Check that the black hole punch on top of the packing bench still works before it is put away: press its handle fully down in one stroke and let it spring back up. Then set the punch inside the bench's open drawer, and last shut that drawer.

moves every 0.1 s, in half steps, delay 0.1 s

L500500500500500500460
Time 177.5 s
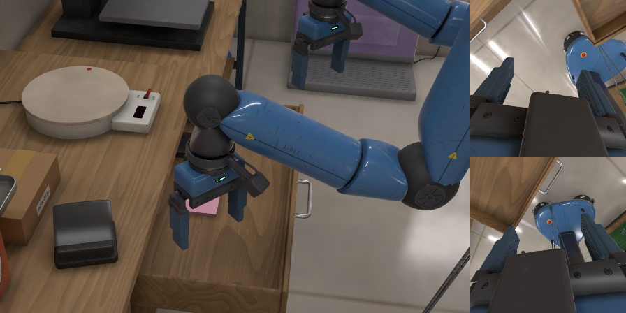C538 R549677537500600500579500561094e623638515 L498688440500600500579500561094e574654435

L488496509500494500460
L469492526500482500460
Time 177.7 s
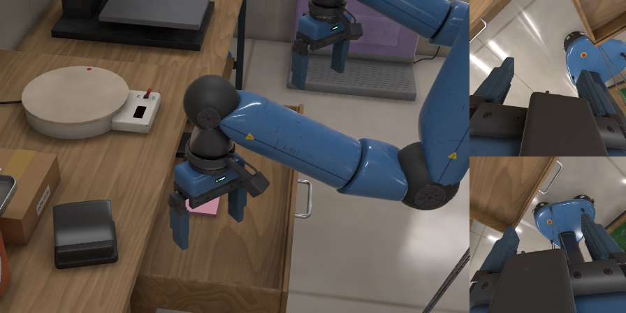C538 R549677537500600500579500561094e623638515 L497688441500600500578500562093e573654435

L452486540500474500500
L440484549500468500460
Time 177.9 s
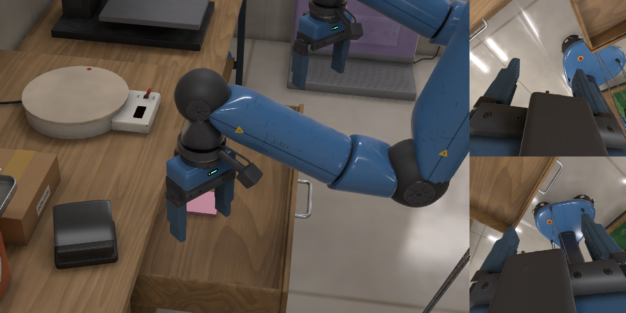C538 R549677537500600500579500561094e623638515 L494687444500600500574500568071e571653436

L435482551500466500460
L437478551500466500460
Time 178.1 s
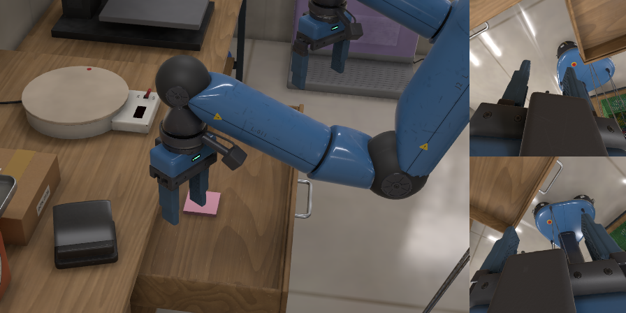C538 R549677537500600500579500561094e623638515 L487685450500600500564500577043e563652438

L437476551502466502465
L439476551502466502500
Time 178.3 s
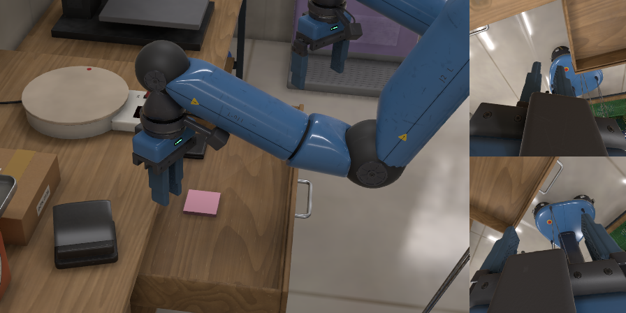C538 R549677537500600500579500561094e623638515 L479683456501600499554500584014e556649440

L438474549500464500500
L435472551500464500500
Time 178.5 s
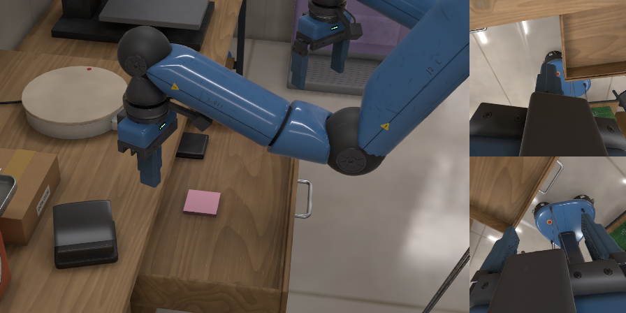C538 R549677537500600500579500561094e623638515 L471680462501600500538500592000e545643445

L435470553502466502500
L435466555502466502500
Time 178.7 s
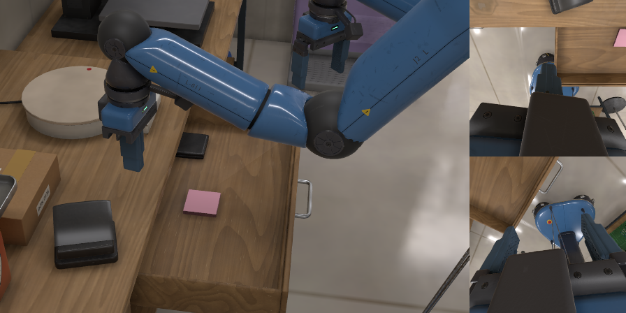C538 R549677537500600500579500561094e623638515 L465677467501600500529500596000e541641446

L433464553500466500500
L435462553500466500500
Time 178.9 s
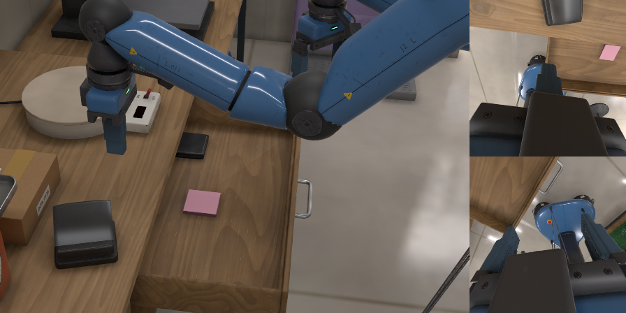C538 R549677537500600500579500561094e623638515 L458674473500600500516500599000e534636450

L435460553500466502500
L435460551500466502500
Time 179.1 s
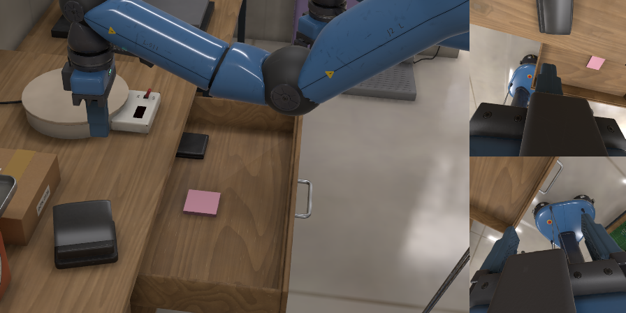C538 R549677537500600500579500561094e623638515 L451670479501600500503500600000e527628454

L442462545502470502500
L452468538502474502500
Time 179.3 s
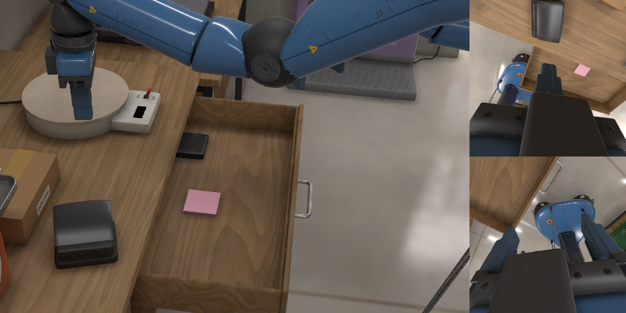C538 R549677537500600500579500561094e623638515 L444665484501600499490501599000e520619458

L471480525500484500500
L490490509500494500500
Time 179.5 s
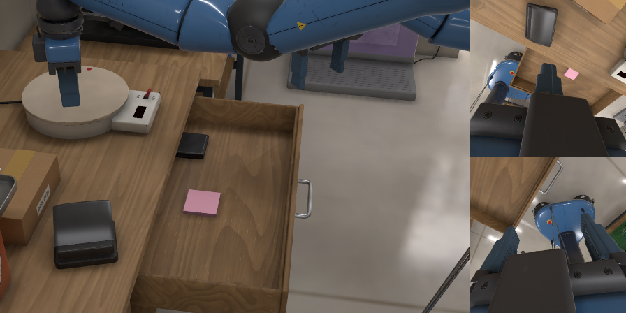C538 R549677537500600500579500561094e623638515 L439662488500600500481500598000e515611461

hold
hold
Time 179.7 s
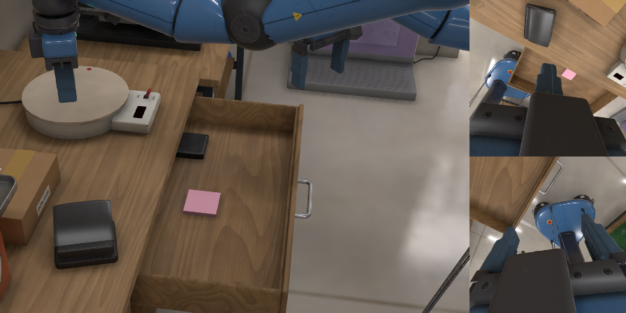C538 R549677537500600500579500561094e623638515 L438662489501600500480500598000e513607462

hold
hold
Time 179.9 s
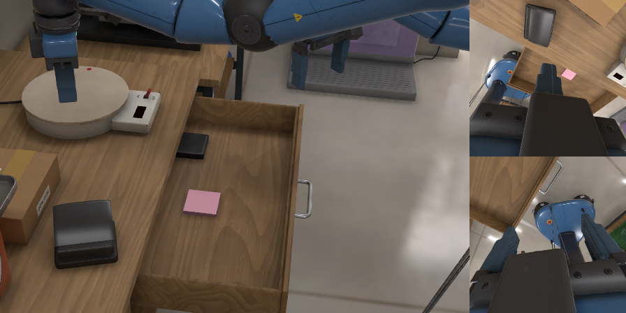C538 R549677537500600500579500561094e623638515 L438662489500600500480500598000e513607461

hold
R500504500e500506500 L500506500e502510500
R502514500e500516500 L500516500e502518500
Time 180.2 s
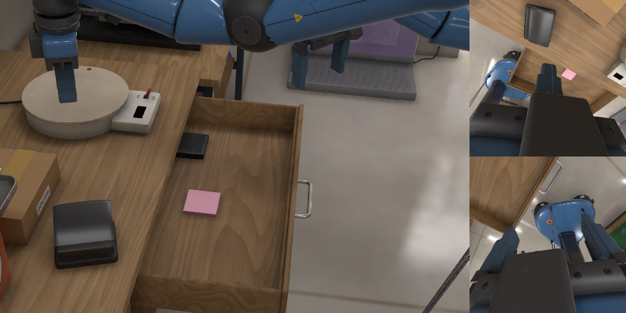C538 R549677537500600500579500561094e623638515 L438662489500600500480500598000e513607461

R502526500e500526500 L502526500e500528500
R500536500e500536500 L500534500e500536500
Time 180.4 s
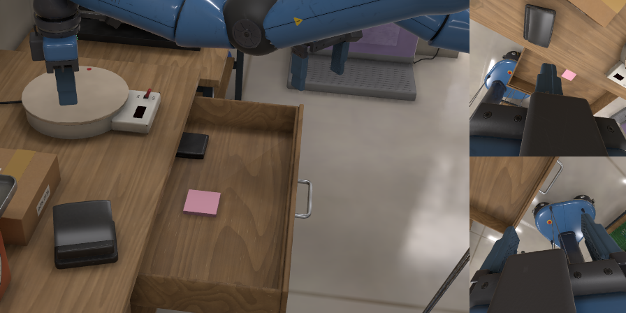C538 R549679537500600500579500561094e623641515 L438665489500600500480500598000e513611461

R500544500e500542500 L500542500e500544500
R500550500e502544500 L500550500e502546500
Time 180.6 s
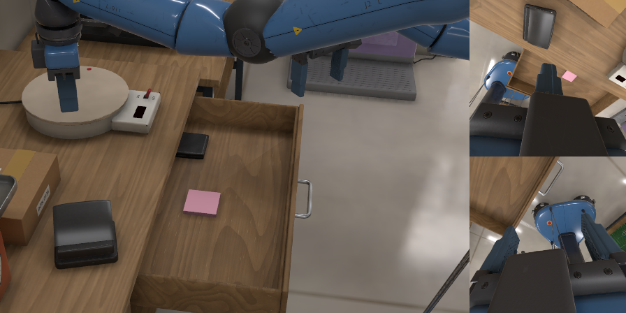C538 R549684537500600500579500561094e623646515 L438669489500600500480500598000e513616461

R500552500e502544498 L500552500e502544500
R500546498e500542500 L500546500e500544500
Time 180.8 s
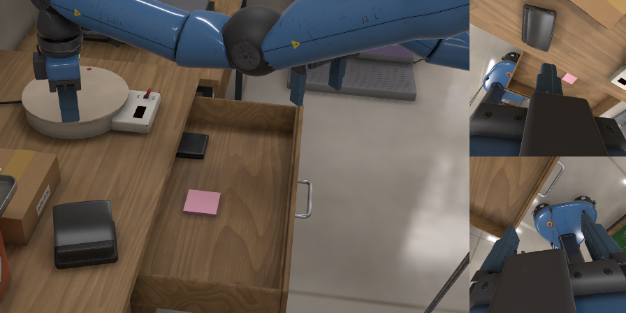C538 R549688537500600500579500561094e623649515 L438673489500600500480500598000e513618461

R500542498e500542500 L500542500e500544500
R500542500e500542500 L500540498e500544500
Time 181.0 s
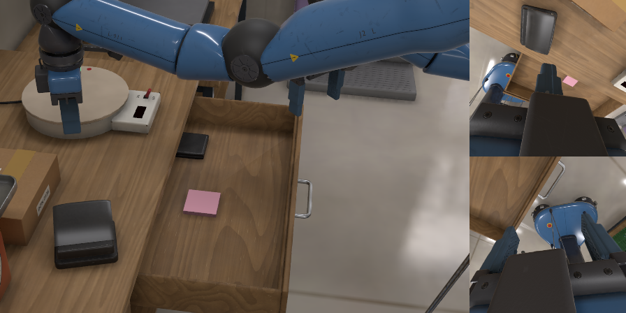C538 R549695537500600500579500561094e623656515 L438680489500600500480500598000e513625461

R502542500e500542500 L500542498e500544500
R502542500e500542500 L500542500e500544500
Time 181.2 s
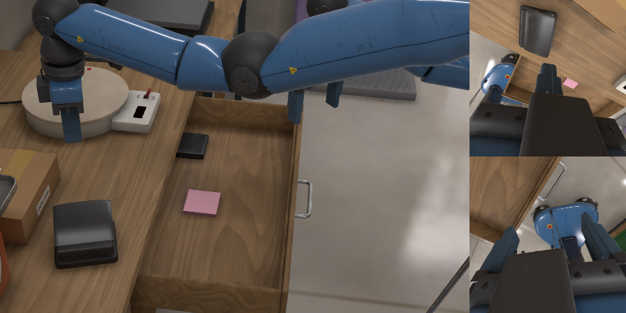C538 R549700537500600500579500561094e623661515 L438685488500600500480500598000e513630461

R500542500e500542500 L500542500e502544500
R500542500e500542500 L500542500e500544500
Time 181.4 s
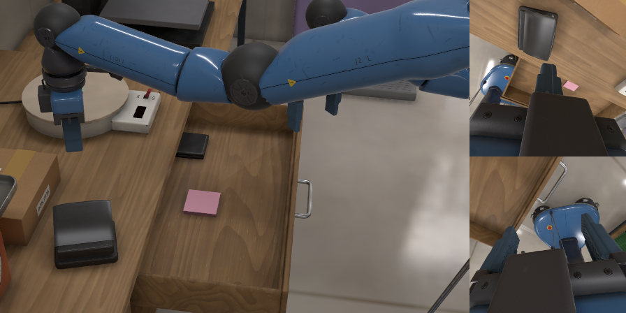C538 R549703537500600500579500561094e624663515 L438688488500600500480500598000e513633461

R500542500e500542500 L500540500e500544500
R500540500e500542500 L500540500e500544500
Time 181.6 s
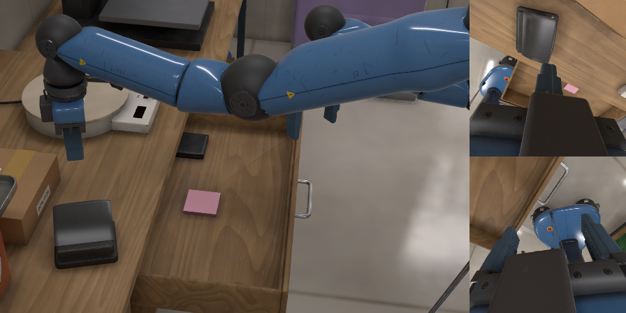C538 R549708537500600500579500561094e623668515 L438693488500600500480500598000e513637461

R500542500e500542500 L502542500e502544500
R500540500e500542500 L502540500e502542500
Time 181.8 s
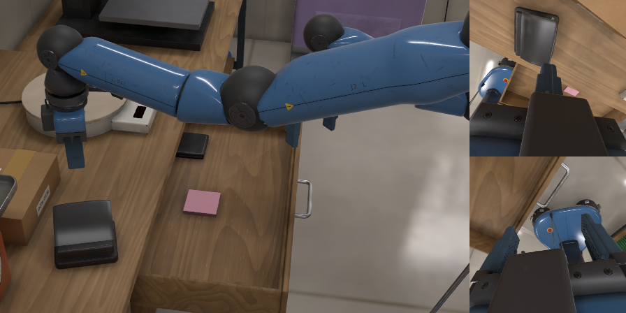C538 R549713537500600500579500561094e623673515 L438698488500600500480500598000e513642461

R502540500e500542500 L500540500e500542500
R500540500e500542500 L500540500e500542500
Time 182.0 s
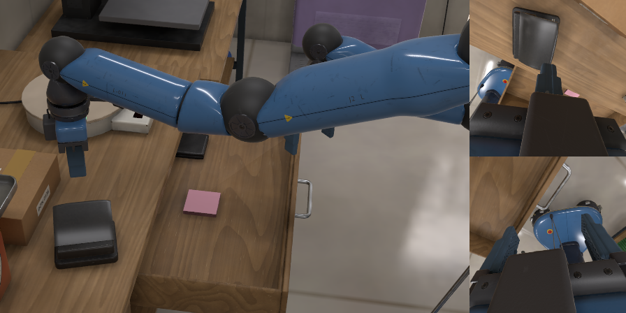C538 R549718537500600500579500561094e623677515 L438703488500600500480500598000e513647461

R500540500e500542500 L500540500e500542500
R500538500e500542500 L500538500e500542500
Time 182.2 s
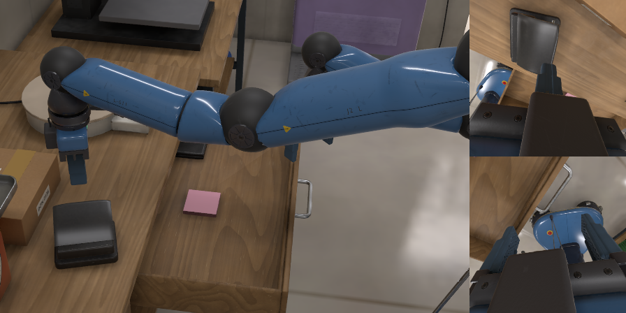C538 R549722537500600500579500561094e623682515 L438707488500600500480500598000e513652461

R500534500e500542500 L500534500e500542500
R500526500e498536500 L500526500e500538500
